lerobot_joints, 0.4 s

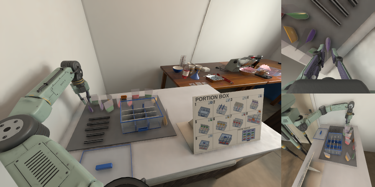R joints -49 101 84 67 -97 -100 134, 832 158 106, 0 0 -100, -45 90 0, 20. Torso joints 618. Base. Camera 238 -29 542, 75 -27 -60, -34 -94 0
{"j1.pos": -48.6, "j2.pos": 100.6, "j3.pos": 83.8, "j4.pos": 66.8, "j5.pos": -97.3, "j6.pos": -99.8, "j7.pos": 134.2, "grip.pos": 17, "t1.pos": 617.5, "forward.pos": 0.0, "left.pos": 0.0, "turn_left.pos": 0.0}

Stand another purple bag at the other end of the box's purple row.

{"j1.pos": -48.7, "j2.pos": 100.1, "j3.pos": 84.0, "j4.pos": 67.2, "j5.pos": -97.0, "j6.pos": -99.5, "j7.pos": 133.6, "grip.pos": 5, "t1.pos": 617.6, "forward.pos": -0.1, "left.pos": -0.2, "turn_left.pos": 0.0}
